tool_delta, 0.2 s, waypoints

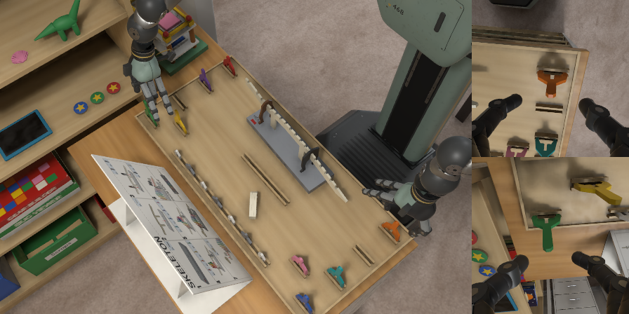R -319 1113 798, -19 96 -19, 62 -4 -78, 50, tips 0 -35 145, 23 101 131, 0 33 147, -23 102 129. L 346 1136 422, -10 100 -2, 61 4 -79, 66, tips 0 43 145, 23 -102 130, 0 -41 147, -23 -102 129. Base. Camera 1258, -5 88 47, 100 5 0

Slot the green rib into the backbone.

R502499506500500501496t500503500i500502498m500496500r500500500 L500500500500500500501t500500500i500501501m500500500r500500500 B500500500
